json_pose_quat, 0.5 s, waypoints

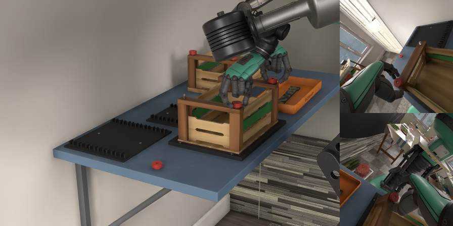R 350 -131 157, -1 0 -100, -100 -1 1, 36, tips 15 21 124, 24 73 125, 7 72 125, -10 41 66, -22 39 59. L 352 118 156, 1 0 -100, -52 -86 0, 36, tips 15 -21 125, 23 -72 125, 7 -72 125, -10 -40 66, -21 -39 59. Base. Camera -284 1435 667, 51 -79 -35, -84 -54 -3
{"right": {"position": [0.350, -0.131, 0.157], "rotation": [0.004, 0.710, -0.704, -0.003], "gripper": 0.036, "thumb": [0.015, 0.021, 0.124], "index": [0.024, 0.073, 0.125], "middle": [0.007, 0.072, 0.125], "ring": [-0.010, 0.041, 0.066], "little": [-0.022, 0.039, 0.059]}, "left": {"position": [0.352, 0.118, 0.156], "rotation": [0.001, 0.964, -0.267, 0.004], "gripper": 0.036, "thumb": [0.015, -0.021, 0.125], "index": [0.023, -0.072, 0.125], "middle": [0.007, -0.072, 0.125], "ring": [-0.010, -0.040, 0.066], "little": [-0.021, -0.039, 0.059]}, "base": [0.000, 0.000, 0.000]}

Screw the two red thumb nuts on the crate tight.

{"right": {"position": [0.352, -0.129, 0.155], "rotation": [0.005, 0.707, -0.707, -0.002], "gripper": 0.018, "thumb": [0.015, 0.030, 0.123], "index": [0.023, 0.067, 0.125], "middle": [0.007, 0.066, 0.125], "little": [-0.021, 0.039, 0.059]}, "left": {"position": [0.352, 0.121, 0.155], "rotation": [0.001, 0.961, -0.277, 0.003], "gripper": 0.006, "thumb": [0.016, -0.036, 0.122], "index": [0.023, -0.064, 0.124], "middle": [0.007, -0.064, 0.124], "ring": [-0.010, -0.040, 0.065], "little": [-0.021, -0.039, 0.058]}}
